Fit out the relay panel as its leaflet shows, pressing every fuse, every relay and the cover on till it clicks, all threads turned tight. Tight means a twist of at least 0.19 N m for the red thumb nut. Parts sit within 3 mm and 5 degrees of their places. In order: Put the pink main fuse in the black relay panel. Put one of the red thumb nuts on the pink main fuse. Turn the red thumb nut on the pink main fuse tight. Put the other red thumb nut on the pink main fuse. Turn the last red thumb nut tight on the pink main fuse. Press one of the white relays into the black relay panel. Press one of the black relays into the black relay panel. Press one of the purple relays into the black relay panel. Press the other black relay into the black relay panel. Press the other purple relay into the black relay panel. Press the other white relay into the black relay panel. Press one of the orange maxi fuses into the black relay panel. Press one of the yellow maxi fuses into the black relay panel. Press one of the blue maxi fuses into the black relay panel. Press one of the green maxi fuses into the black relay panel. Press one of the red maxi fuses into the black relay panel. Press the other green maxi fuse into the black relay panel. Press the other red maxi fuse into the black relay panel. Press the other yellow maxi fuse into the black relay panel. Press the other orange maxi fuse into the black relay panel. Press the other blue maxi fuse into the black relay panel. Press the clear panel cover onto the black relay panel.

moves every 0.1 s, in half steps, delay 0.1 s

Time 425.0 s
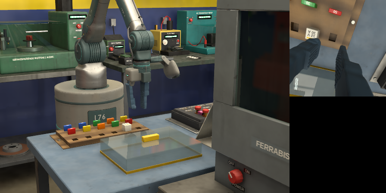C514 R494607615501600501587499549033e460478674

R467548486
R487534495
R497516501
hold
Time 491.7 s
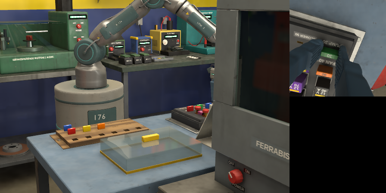C514 R589618683500600500587501548028e512501702

R497500501500500500510
R497498501500500500508
R496496502
hold
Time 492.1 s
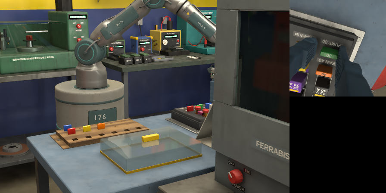C514 R589618683499600500587501548036e512501702

hold
R499490502
R499480502
R499454502
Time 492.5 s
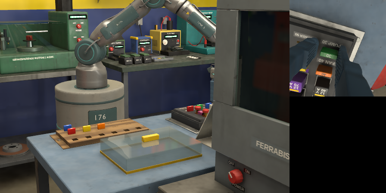C514 R589616684499600500587501549036e512500703

R492434498
R463434481
R425454462
R395472445
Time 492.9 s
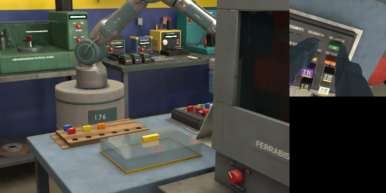C514 R582605680500600500587500549036e504491702

R382484437
R375494436
R374498435
R374500435
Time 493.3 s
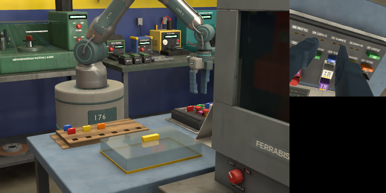C514 R558604667500600500587500549036e489481697

R375500433
R376500434
R376498434
R375498433
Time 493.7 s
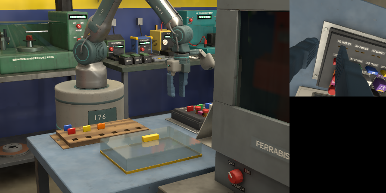C514 R533604654500600500587500549036e476475693

R375498433
R375500433
R375500433
R375500433499500502500
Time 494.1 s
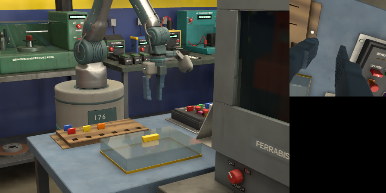C514 R508604640500600500587500549036e464472689

R375500433
R375500433
R376500431
R376500431
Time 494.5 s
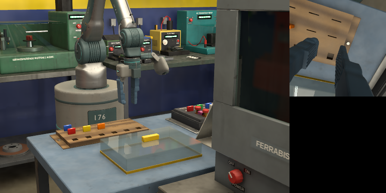C514 R483605627501600500587499549036e453471684

R375500433499500502500
R375502433
R376504431
R377512432
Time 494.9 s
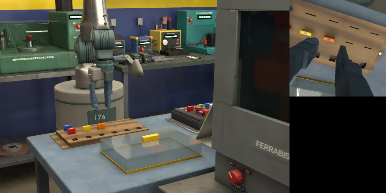C514 R458605614501600500587499549036e444472678

R384524436
R405540448
R429550462
R461546480
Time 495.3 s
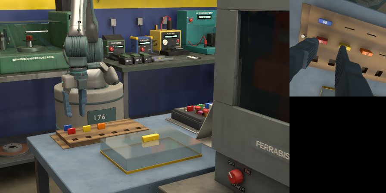C514 R439613603501600501587499549036e436478667

R484534491
R498516499
hold
hold
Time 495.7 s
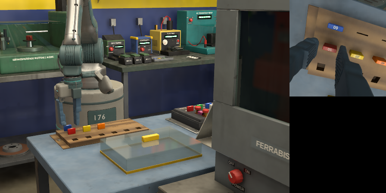C514 R436617602500600500587500549036e435481663

hold
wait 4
R504502500
R505504499
R505506499
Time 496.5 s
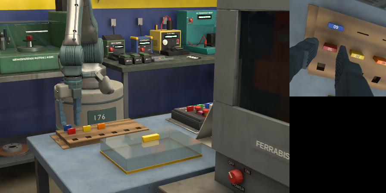C514 R437618601500600500587500549036e435481662

R502506501
R501520503
R501532503
R499532502
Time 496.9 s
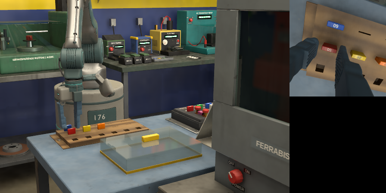C514 R437623601500600500587500549036e435483659

R499522502500500500464
hold
R501502503
hold
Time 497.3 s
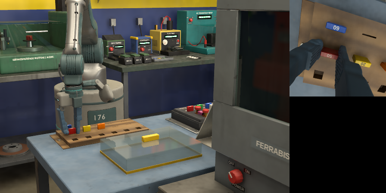C514 R437626601500600500587500549028e435485657

R501494503
R501472503
R502444504
R511420509
